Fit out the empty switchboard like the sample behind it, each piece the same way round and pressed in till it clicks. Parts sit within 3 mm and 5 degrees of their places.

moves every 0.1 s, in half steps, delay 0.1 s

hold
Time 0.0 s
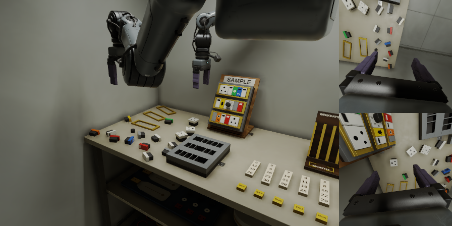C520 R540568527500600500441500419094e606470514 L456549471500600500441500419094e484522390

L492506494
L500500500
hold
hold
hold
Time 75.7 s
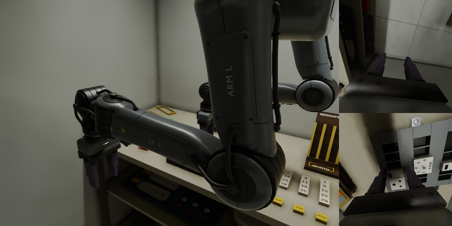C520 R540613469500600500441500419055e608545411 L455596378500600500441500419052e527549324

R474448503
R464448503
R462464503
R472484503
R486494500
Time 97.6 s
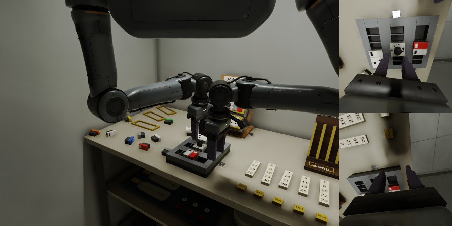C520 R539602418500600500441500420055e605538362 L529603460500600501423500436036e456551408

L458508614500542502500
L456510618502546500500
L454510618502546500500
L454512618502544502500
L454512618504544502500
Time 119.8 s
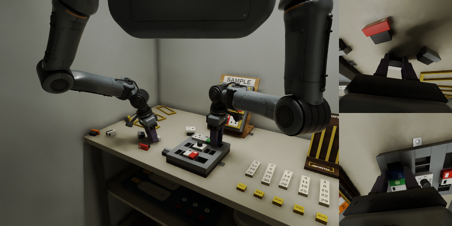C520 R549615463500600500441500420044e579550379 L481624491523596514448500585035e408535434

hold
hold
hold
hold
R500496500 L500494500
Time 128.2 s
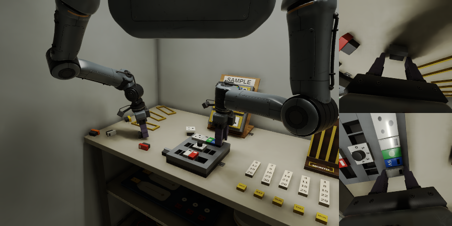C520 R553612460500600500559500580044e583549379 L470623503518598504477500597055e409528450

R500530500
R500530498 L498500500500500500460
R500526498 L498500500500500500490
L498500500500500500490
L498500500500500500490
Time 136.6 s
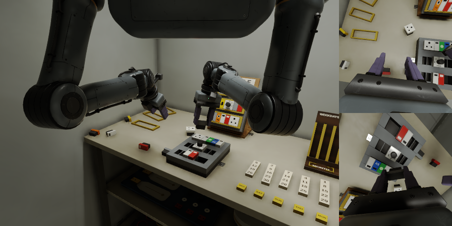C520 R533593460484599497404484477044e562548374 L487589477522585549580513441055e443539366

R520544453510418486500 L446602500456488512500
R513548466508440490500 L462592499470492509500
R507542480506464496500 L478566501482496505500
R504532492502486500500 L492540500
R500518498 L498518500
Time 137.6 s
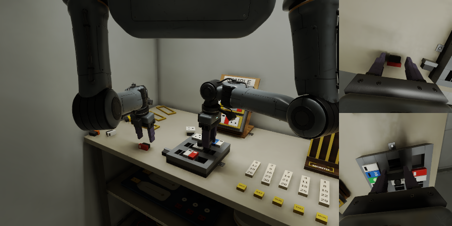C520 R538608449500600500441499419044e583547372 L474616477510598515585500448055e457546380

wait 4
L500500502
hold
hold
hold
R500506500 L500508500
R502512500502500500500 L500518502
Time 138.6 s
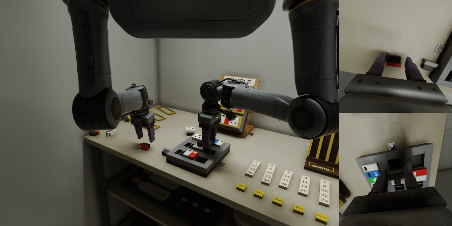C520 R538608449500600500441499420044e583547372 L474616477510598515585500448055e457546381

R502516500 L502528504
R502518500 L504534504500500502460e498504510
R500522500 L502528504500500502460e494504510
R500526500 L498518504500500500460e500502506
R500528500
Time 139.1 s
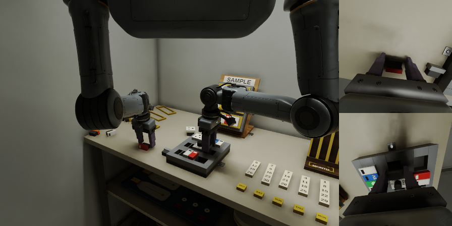C520 R538613449500600501441500420044e586547373 L475624478509598515585500448055e457547383

R500530500
R500528500 L500500500502500500460
R500526500 L498500500500500500464
R500524498 L498500500500500500500
R500522498
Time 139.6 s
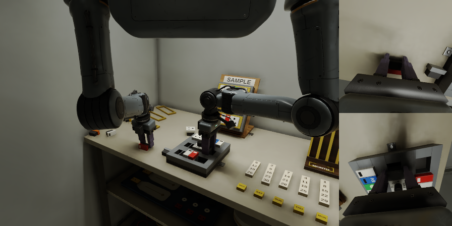C520 R539616449500600500441500419044e587547375 L475624478509598515585500448035e458547383

R500516498
R500508498
R500502498
R500494498
L500500500
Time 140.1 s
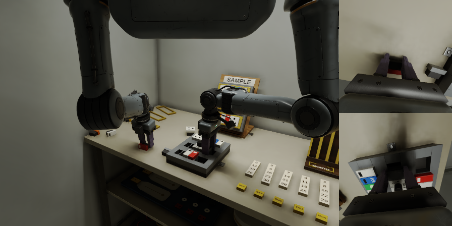C520 R539616449500600500441500420044e587548375 L475624478509598516585500448035e458547383

hold
hold
hold
R500488498
R500480498
R500468498
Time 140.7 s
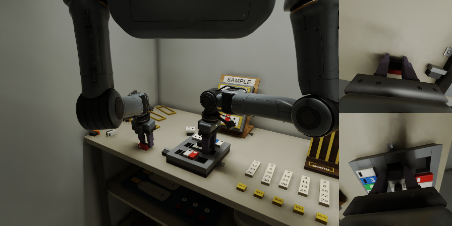C520 R538615449500600501441500420044e588548375 L475624478509598516585500448035e458547383

R500460500
R502468500
R500482500
R500492500
R500498500
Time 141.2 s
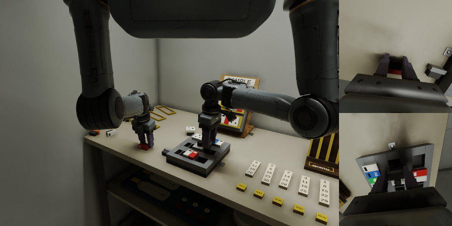C520 R538608449500600501441500420044e584547372 L475624478509598516585500448035e458547383

hold
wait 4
R500508502
R500516502
R500520502
R498520500
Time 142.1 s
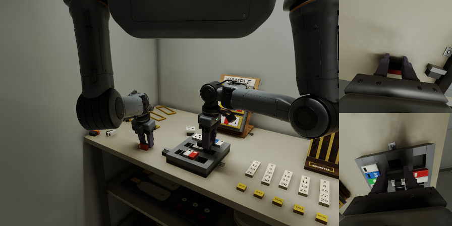C520 R539610449500600500441500420044e585547373 L475624478509598516585500448035e458547383

R498522500
R500524502500500498500
R500518500
hold
hold
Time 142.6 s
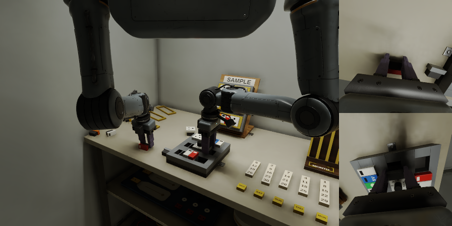C520 R538614449501600500441500420044e587548375 L475624478509598516585500448035e458547383

R500508500500500500511
hold
hold
hold
hold
hold
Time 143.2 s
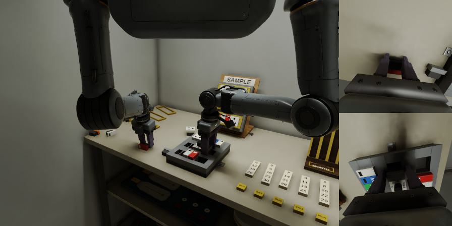C520 R538615449501600500441500419055e587548375 L475624478509598516585500448035e458547383

R500492500
R498480500
R496474502
R496474504
R496482502
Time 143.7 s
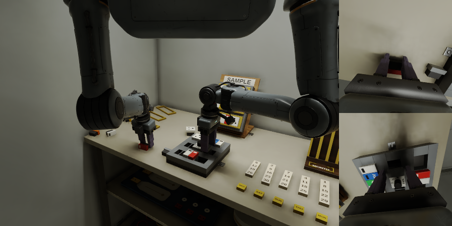C520 R538611449501600500441500419055e586548374 L475624478509598516585500448035e458547383

hold
hold
R500500502500500500467
hold
R500500500
hold
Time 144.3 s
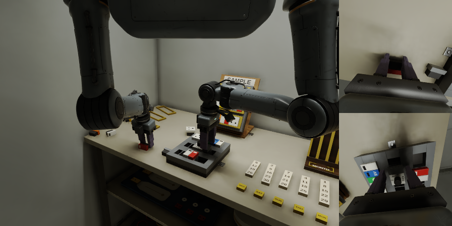C520 R537609450500600500441500420055e585548374 L475624478509598516585500448035e458547383

hold
hold
hold
hold
R500502500
R500508500
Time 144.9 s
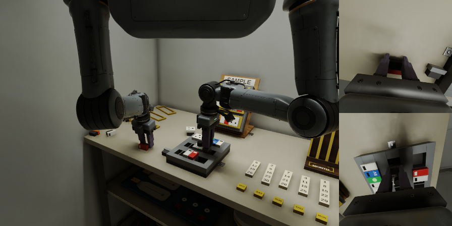C520 R538609449501600500441500420022e585548374 L475624478509598516585500448035e458547383

R500516500
R500520500
R500522500
R500530500
R500532500
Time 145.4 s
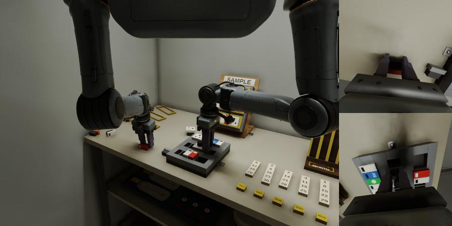C520 R538612449501600500441500419022e586548375 L475624478509598516585500448035e458547383

R500530500
hold
R500520500
R500512500
R500510500
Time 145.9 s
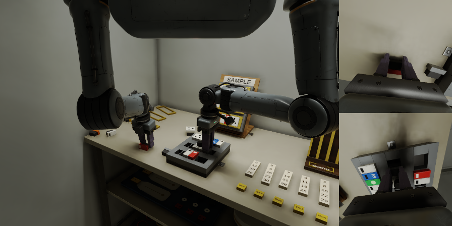C520 R538612449500600500441500419022e585548375 L475624478509598515585500448035e458547383

hold
hold
L498488502
R500506500 L498472502
R500496500 L500454502498508502500
R500480500500498500500 L504444506496518502500
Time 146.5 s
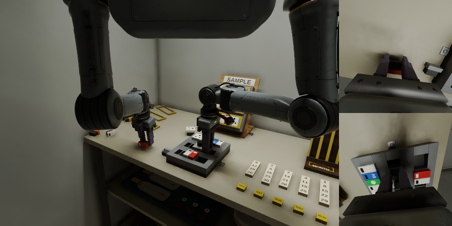C520 R538612449500600500441500419022e585548375 L475620478509598516585500447035e457547382

R496456502498488498500 L513450518494542504500
R492444502498480496500 L517464525492560508500
R494462504 L511480520494542506500
R500488502500496498500e514500506
Re530500511
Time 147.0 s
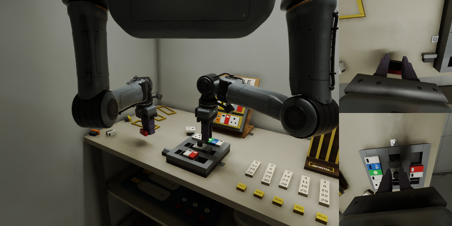C520 R536602450502600499449500414022e580548373 L477610483508599508562501421035e452549390

Re528500511 L502502498500500500500
R498500502e524500511
Re524498513
R500498500500498500538e523498515 L502500502500502500500
R490478502498472496500e513504530 L510496514496534506500
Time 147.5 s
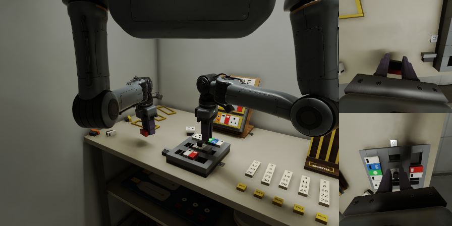C520 R537602450502600499449500414022e588548376 L478610482509599507561501421035e453549390

R478454507496436490500e498510544 L519488531492574512500
R471440515497416484500 L520482543495594516500
R469440515499408482500 L522482543497598518500
R468446511499404482500 L517488531499598520500
R466452513503404484500 L513490520503598518500
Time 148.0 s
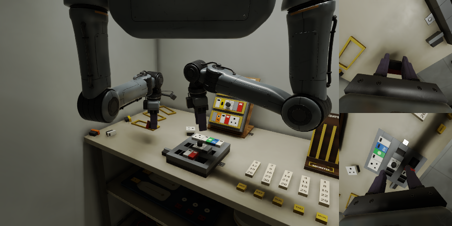C520 R530589452515599503516501401059e588550389 L483606491496600501490501401035e449551406

R465464517508404486500 L506490508507598516500
R463476517510406486500 L506492500510596514500
R461484517512406488500e515496541 L506494496512596512500
R459488517514404492500 L506494496514598510500
R459488517516404495500 L508492496516598507500e417478525
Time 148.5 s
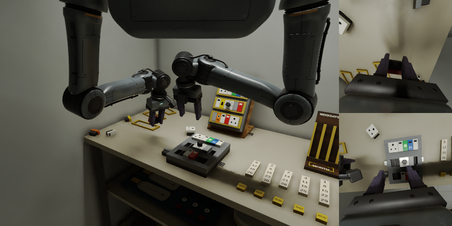C520 R520581457514595528589500454060e587550400 L485604492490598519413500451035e437550413

R455486516516404497500 L510492496518596503500e401466543
R453492516516404501500 L510494492518596499500e382446554
R452500514516406505500 L507496480516598495500
R452510510516406507500 L505498464516596491500
R454520508514408510500e574442609 L500498452514594488500
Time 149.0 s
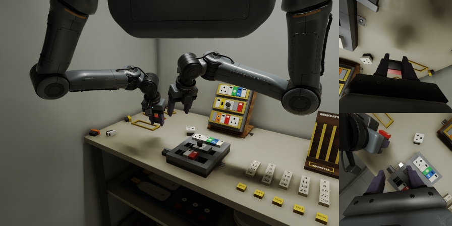C520 R506579461480589542590500544060e597547411 L487602488515593535409499542035e408538425

R464524505508424510500 L498498452512580488500
R472522501504440510500 L497500458508560490500
R476518501504450510500 L497500460506550490500
R478516503502454510500 L497500464506548490500
R478514501502460508500 L495500464504548492500
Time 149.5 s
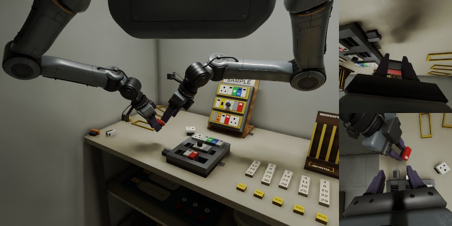C520 R498585462450583526545499589060e610534431 L486602476544587523454500589035e389522427

R478516501502466506500 L495500466502546492500
R478518501500470506500 L495500466502544492500
R480518501500472506500 L495500466502544492500
R484518501500478504500 L495500466500540492500
R486518500500486502500 L493502470498536494500
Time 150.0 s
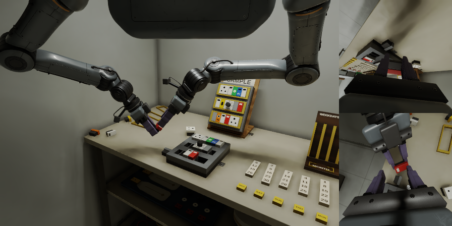C520 R492590462440580509515500599060e609532437 L485602466556583502497499600035e385517429

R488514500 L495500482500524496500
L500500492
hold
hold
hold
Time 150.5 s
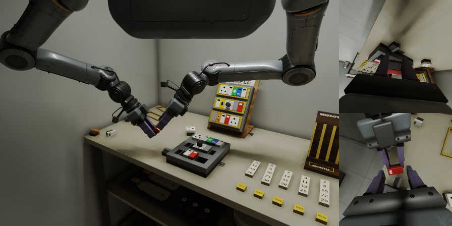C520 R490592462439579507511500599060e606532439 L484603463558581494511500599035e385516430

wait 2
R496504500500498502500
R490510500
R486516498
R486518500
R488514500
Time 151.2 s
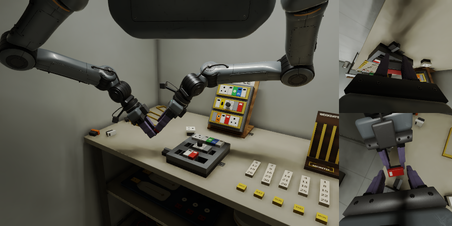C520 R488594462439579506510500599060e605533439 L484603463558581494510500599035e385516430

R492510500500500500460
R496504500500500502460
R500500500500500502460
hold
R500500500500500500460
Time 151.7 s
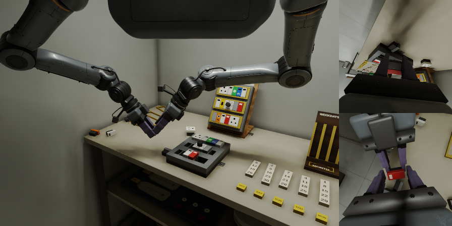C520 R486596462438578506510500599051e603534438 L484603463558581494510500599035e385516430

R500500500500500500490
R500500500500500500490 L500500502500500500517
R500500500500500500490
hold
hold
hold
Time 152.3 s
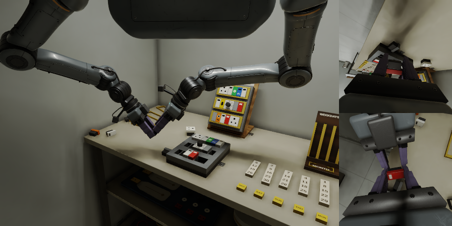C520 R486596462438578506510500599044e603534438 L484603463558581494511499599047e385516431

hold
L498498500
L492490500
R502498500 L484480501
R508492500500506498500 L472466501500500502500
R518484499500518496500 L456456500500500506500
